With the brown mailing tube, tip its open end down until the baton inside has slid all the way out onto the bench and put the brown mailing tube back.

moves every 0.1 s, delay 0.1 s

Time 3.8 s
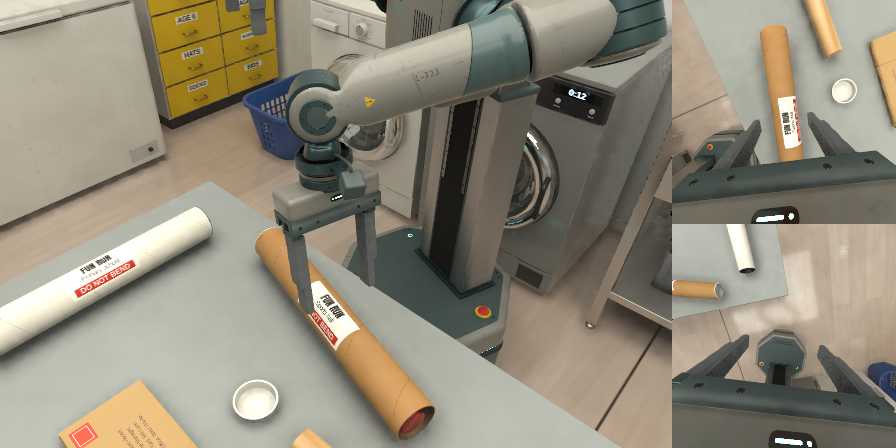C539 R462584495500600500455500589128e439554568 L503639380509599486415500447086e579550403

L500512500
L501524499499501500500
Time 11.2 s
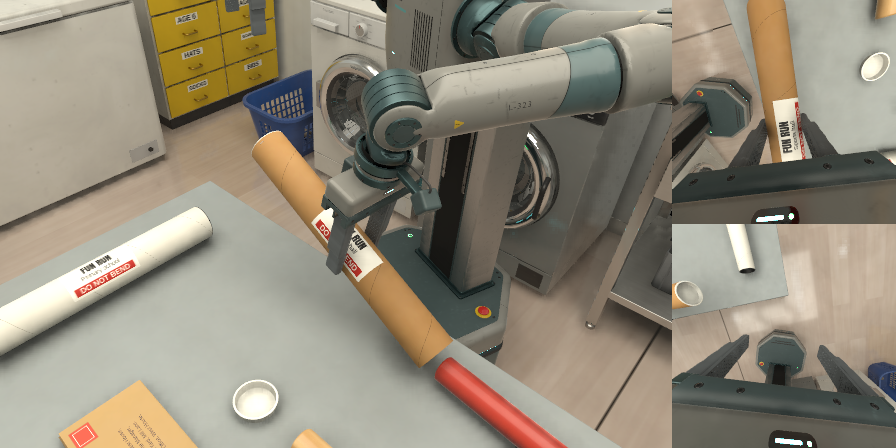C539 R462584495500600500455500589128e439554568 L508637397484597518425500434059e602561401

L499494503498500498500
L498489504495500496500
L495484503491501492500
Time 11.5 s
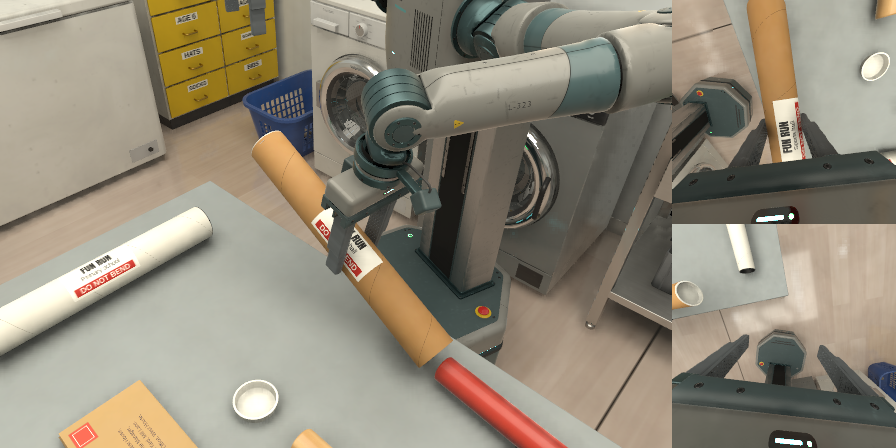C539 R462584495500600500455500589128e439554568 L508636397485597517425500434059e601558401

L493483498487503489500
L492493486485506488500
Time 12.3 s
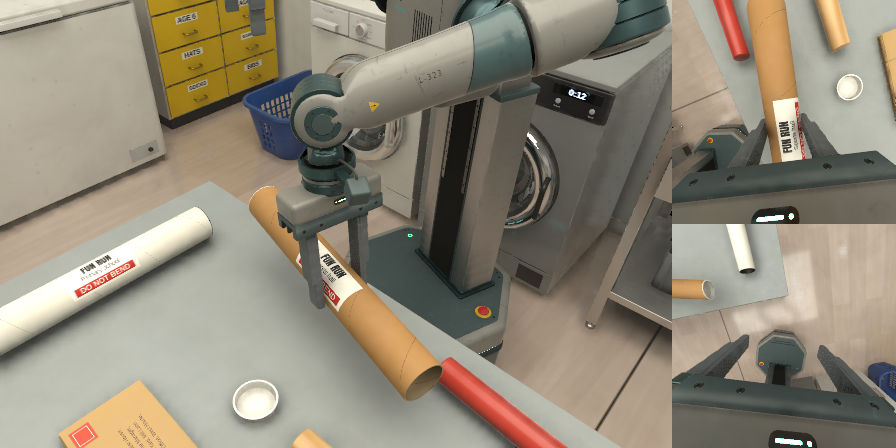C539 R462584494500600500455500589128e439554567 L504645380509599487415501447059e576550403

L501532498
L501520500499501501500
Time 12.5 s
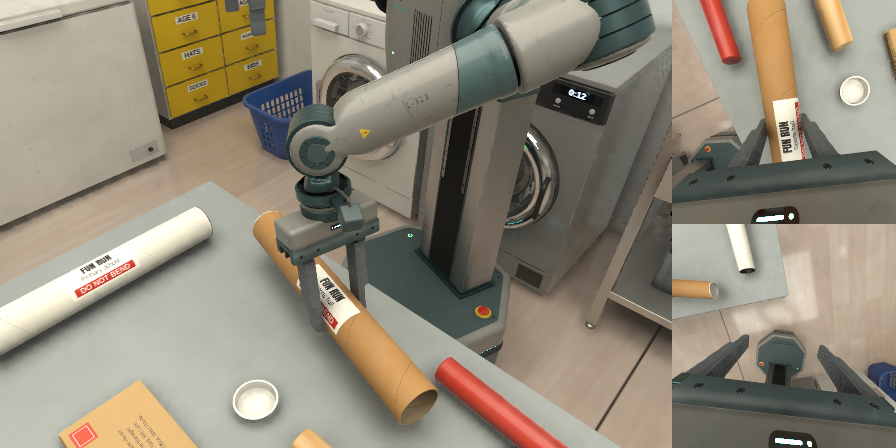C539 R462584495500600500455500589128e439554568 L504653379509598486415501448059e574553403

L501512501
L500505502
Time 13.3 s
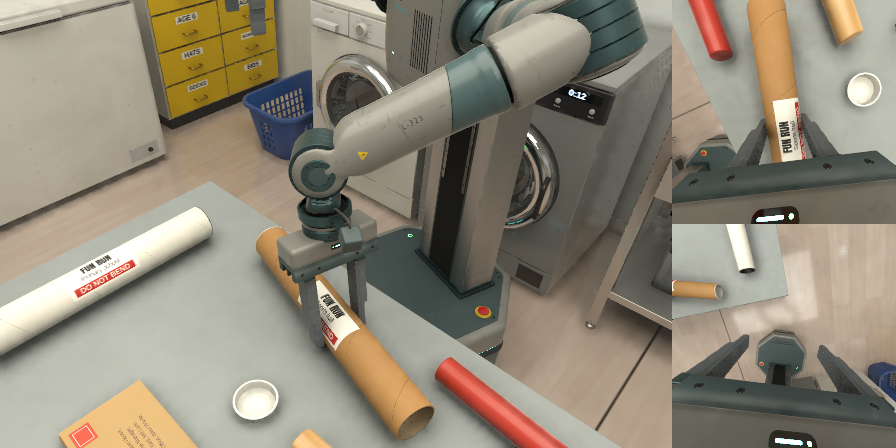C539 R462584495500600500455500589128e439554568 L504658379509598485414500448086e574554402

hold
L500497502
L500492502
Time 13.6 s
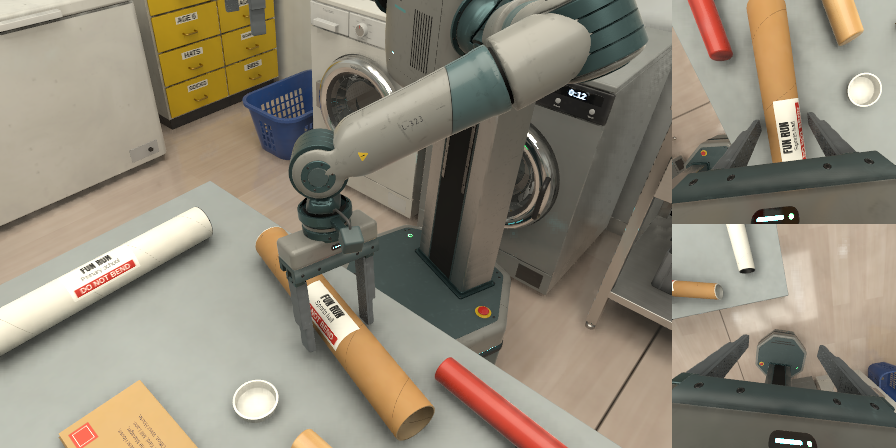C539 R462584495500600500455500589128e439554567 L504658379509598485414500448087e574554402

L500483503
L499469504
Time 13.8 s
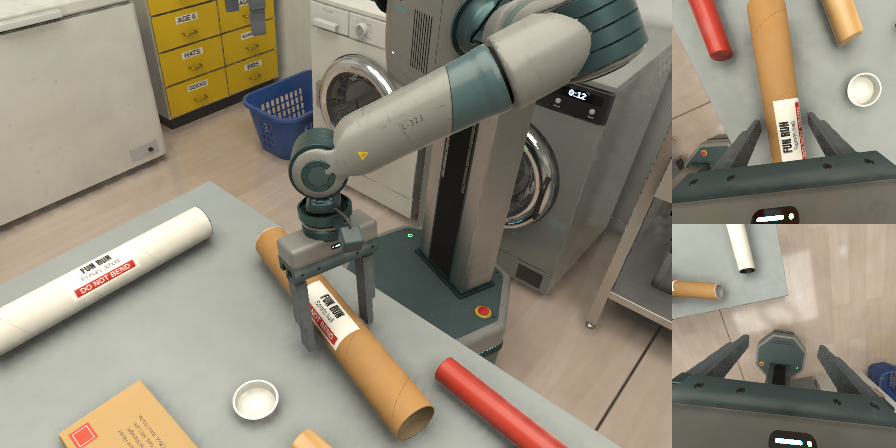C539 R462584495500600500455500589128e439554567 L504657379509598485414500448087e574553402

L499456505
L498446505
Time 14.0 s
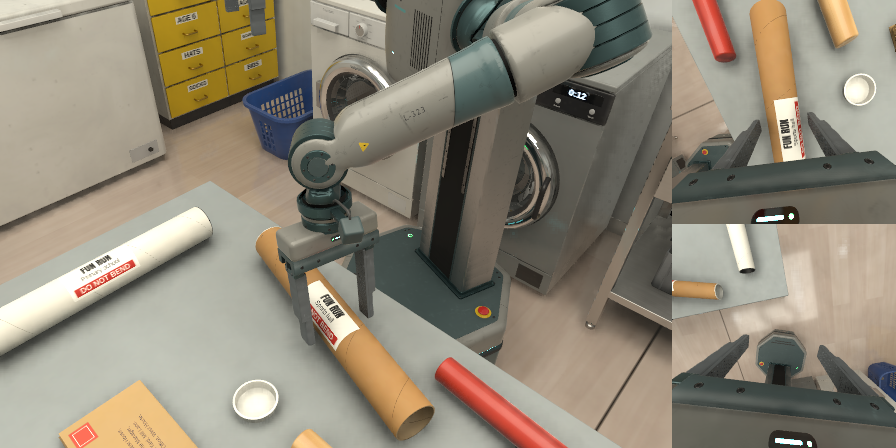C539 R462584495500600500455500589128e439554567 L504653379509598485414500448087e575552403

L498442506
L498444506
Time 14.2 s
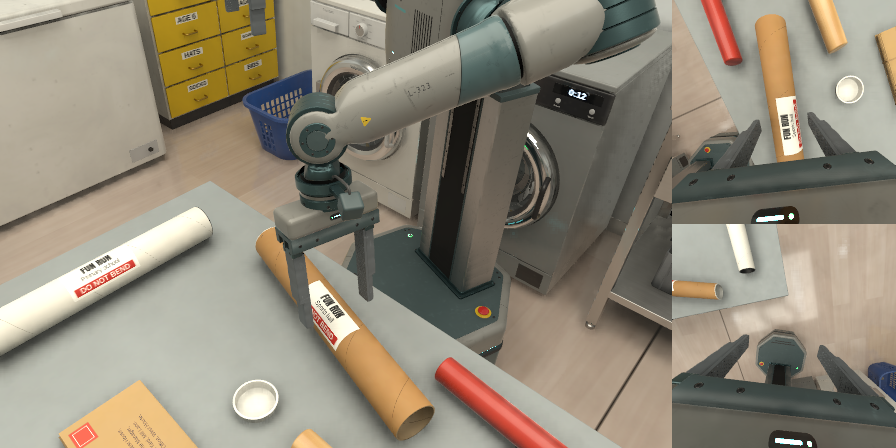C539 R462584495500600500455500589128e439554568 L503641380509598485414499448087e577546405

L498450505
L499462504
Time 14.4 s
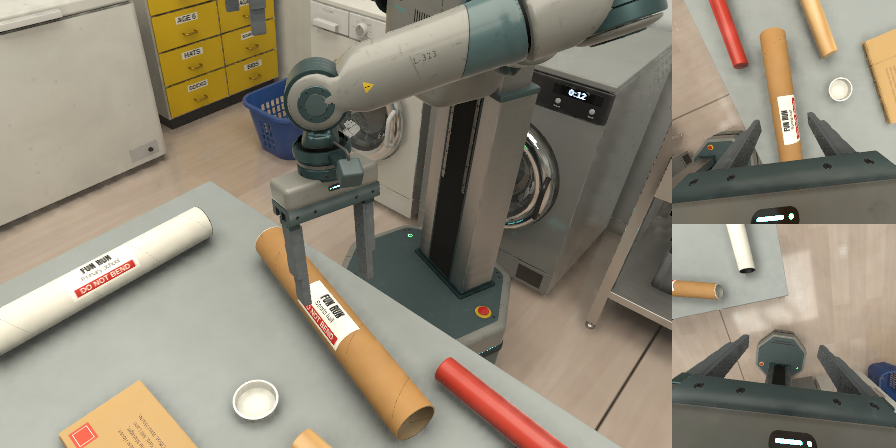C539 R462584495500600500455500589128e439554568 L503634381509598485414499448087e578544406

L499474503
L500486502
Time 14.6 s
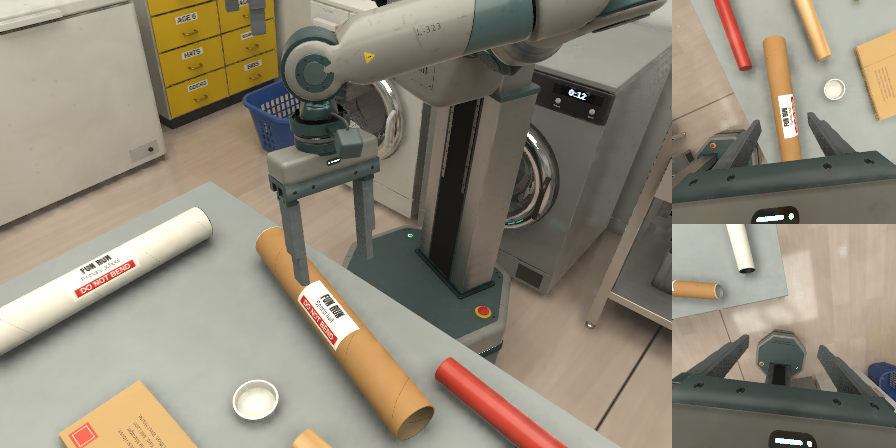C539 R462584495500600500455500589128e439554567 L502625382509598485414500448087e579540408

hold
hold
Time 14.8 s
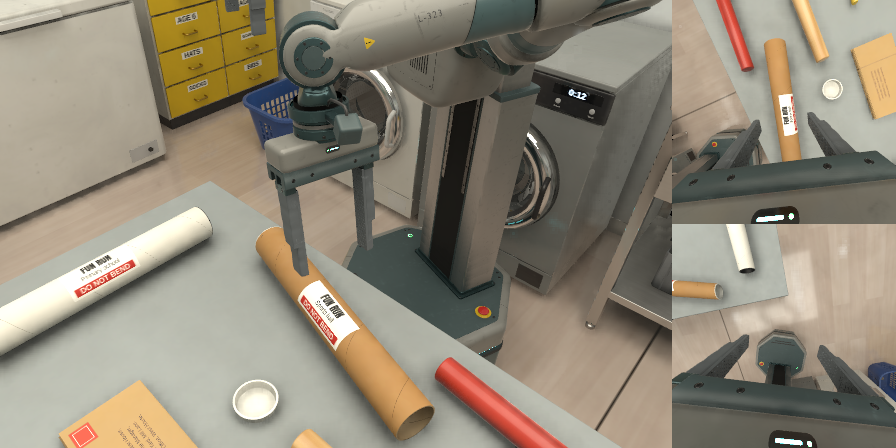C539 R462584495500600500455500589128e439554567 L502623382509598485414500448087e579540408

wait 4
L500499501
hold
hold
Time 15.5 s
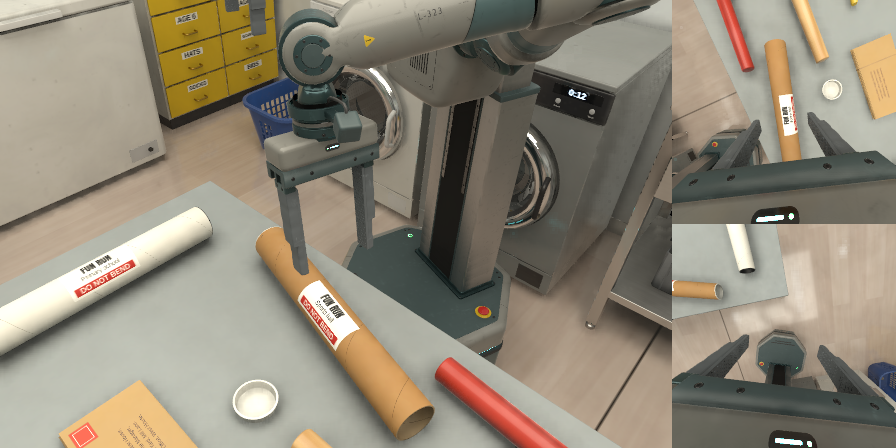C539 R462584495500600500455500589128e439554567 L502623381509598485414500448087e578540408

hold
hold
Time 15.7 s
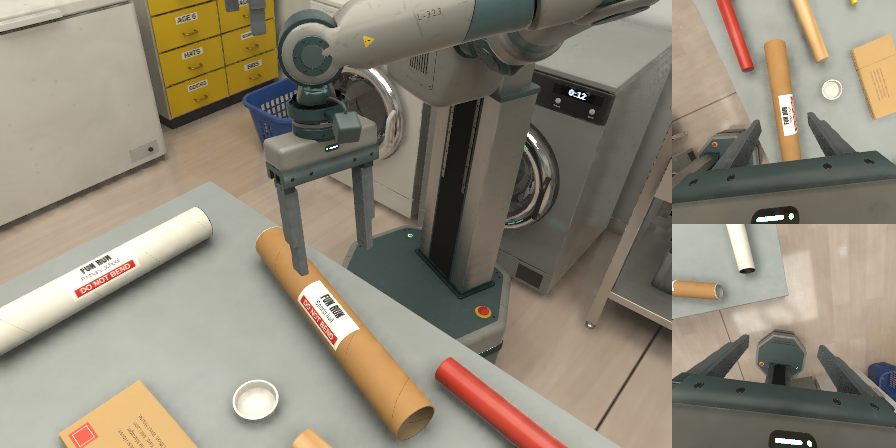C539 R462584495500600500455500589128e439554567 L502623381509598485414500448087e578540408

hold
hold
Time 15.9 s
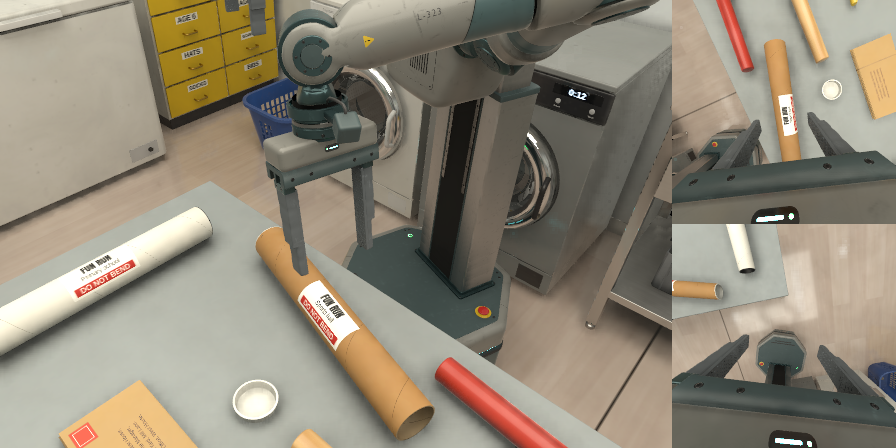C539 R462584495500600500455500589128e439554567 L502623381509598485414500448087e578540408

hold
hold
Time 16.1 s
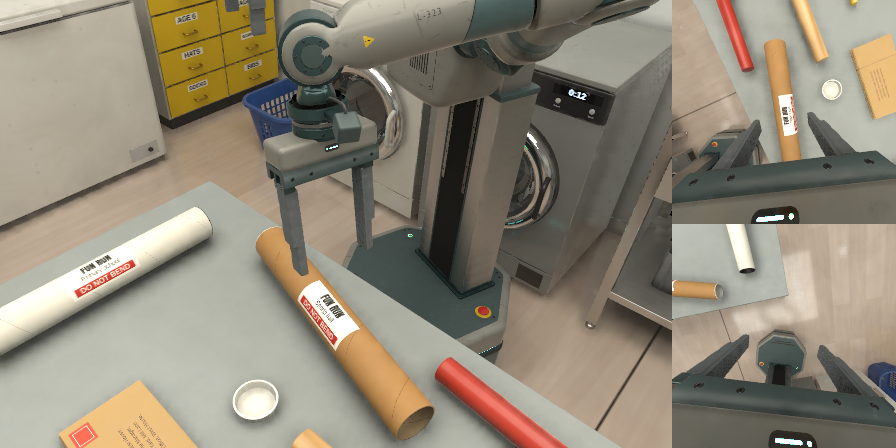C539 R462584495500600500455500589128e439554567 L502623381509598485414500448087e578540408

hold
hold
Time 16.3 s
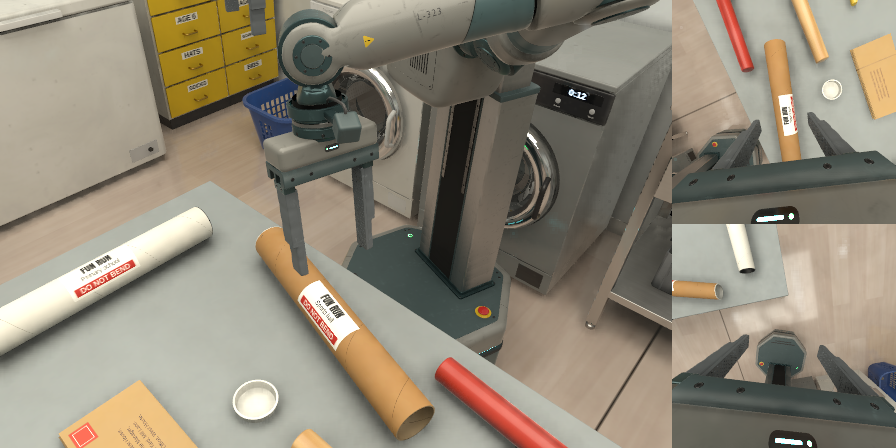C539 R462584495500600500455500589128e439554567 L502623381509598485414500448087e578540408

done
